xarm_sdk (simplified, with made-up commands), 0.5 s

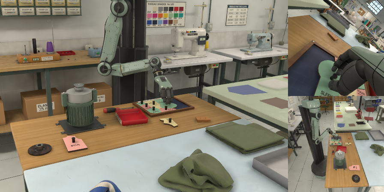R 151 329 39, 5 4 -100, 79 60 7, 27, tips 20 34 149, 31 80 149, 8 79 150, -14 49 77. Base. Camera 1929 602 679, -92 -22 -32, -24 97 2
arm.set_servo_cartesian([151.2, 329.2, 39.0, 176.1, 0.0, 127.2])
arm.set_gripper_position(197)
arm.move_thumb(19.9, 33.5, 148.6)
arm.move_index(30.6, 79.9, 149.5)
arm.move_middle(8.5, 78.9, 149.6)
arm.move_ring(-13.9, 48.6, 76.6)
base.move(0.0, 0.0, 0.0)

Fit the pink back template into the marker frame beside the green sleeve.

arm.set_servo_cartesian([190.8, 309.6, 87.8, 176.0, -0.1, 120.7])
arm.set_gripper_position(188)
arm.move_thumb(20.0, 33.8, 149.2)
arm.move_index(30.6, 78.5, 150.3)
arm.move_middle(8.4, 79.0, 150.1)
arm.move_ring(-13.9, 48.8, 79.3)
